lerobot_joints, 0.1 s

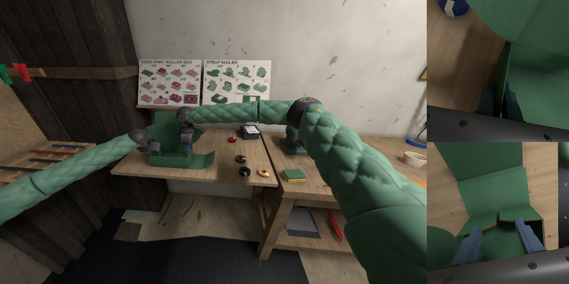R joints 97 22 -101 89 -85 81 -10, 832 30 82, 2 -1 -100, -97 23 -2, 54. L joints 65 48 -67 104 52 -70 41, 892 230 35, 56 -13 -82, -23 -97 0, 12. Torso joints 639. Base. Head -8 31. Camera 152 -10 541, 84 -12 -52, -14 -99 0
{"right_j1.pos": 97.0, "right_j2.pos": 21.7, "right_j3.pos": -100.9, "right_j4.pos": 89.0, "right_j5.pos": -85.0, "right_j6.pos": 81.3, "right_j7.pos": -10.0, "right_grip.pos": 49, "left_j1.pos": 65.3, "left_j2.pos": 48.0, "left_j3.pos": -67.4, "left_j4.pos": 103.6, "left_j5.pos": 52.5, "left_j6.pos": -69.6, "left_j7.pos": 40.9, "left_grip.pos": 11, "t1.pos": 638.7, "forward.pos": 0.0, "left.pos": 0.0, "turn_left.pos": 0.0, "pan.pos": -8.1, "tilt.pos": 30.9}

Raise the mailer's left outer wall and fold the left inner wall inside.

{"right_j1.pos": 96.7, "right_j2.pos": 21.7, "right_j3.pos": -101.2, "right_j4.pos": 89.1, "right_j5.pos": -85.5, "right_j6.pos": 80.9, "right_j7.pos": -9.9, "right_grip.pos": 49, "left_j1.pos": 65.3, "left_j2.pos": 47.9, "left_j3.pos": -67.4, "left_j4.pos": 103.4, "left_j5.pos": 52.5, "left_j6.pos": -69.6, "left_j7.pos": 40.8, "left_grip.pos": 8, "t1.pos": 638.2, "forward.pos": 0.0, "left.pos": 0.0, "turn_left.pos": 0.0, "pan.pos": -7.9, "tilt.pos": 31.0}
